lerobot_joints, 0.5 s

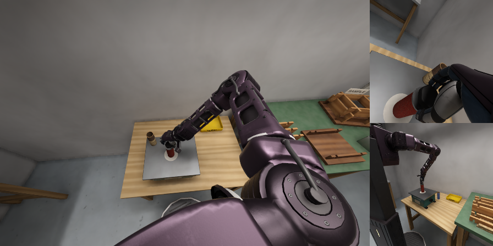R joints 86 35 -139 106 4 -26 94, 440 -85 307, 1 0 -100, 73 68 0, 50, tips 13 8 104, 18 71 105, 3 71 105, -11 71 102, -23 73 92. Torso joints 916. Base. Head -25 53. Camera 118 -35 929, 54 -25 -80, -42 -91 0
{"j1.pos": 85.5, "j2.pos": 34.7, "j3.pos": -139.0, "j4.pos": 106.0, "j5.pos": 3.6, "j6.pos": -26.5, "j7.pos": 93.6, "grip.pos": 62, "thumb_x.pos": 12.8, "thumb_y.pos": 8.0, "thumb_z.pos": 104.5, "index_x.pos": 17.8, "index_y.pos": 70.7, "index_z.pos": 104.9, "middle_x.pos": 3.5, "middle_y.pos": 70.8, "middle_z.pos": 105.4, "ring_x.pos": -10.6, "ring_y.pos": 70.7, "ring_z.pos": 102.4, "little_x.pos": -23.4, "little_y.pos": 72.7, "little_z.pos": 91.9, "t1.pos": 916.4, "forward.pos": 0.0, "left.pos": 0.0, "turn_left.pos": 0.0, "pan.pos": -24.9, "tilt.pos": 53.2}

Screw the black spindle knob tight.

{"j1.pos": 84.8, "j2.pos": 28.1, "j3.pos": -136.6, "j4.pos": 79.5, "j5.pos": -22.8, "j6.pos": 34.2, "j7.pos": 73.4, "grip.pos": 62, "thumb_x.pos": 12.7, "thumb_y.pos": 8.2, "thumb_z.pos": 104.5, "index_x.pos": 17.8, "index_y.pos": 70.8, "index_z.pos": 104.9, "middle_x.pos": 3.5, "middle_y.pos": 71.6, "middle_z.pos": 105.4, "ring_x.pos": -10.6, "ring_y.pos": 70.7, "ring_z.pos": 102.4, "little_x.pos": -23.5, "little_y.pos": 73.3, "little_z.pos": 91.3, "t1.pos": 916.5, "forward.pos": 0.0, "left.pos": 0.1, "turn_left.pos": 0.0, "pan.pos": -24.8, "tilt.pos": 53.2}
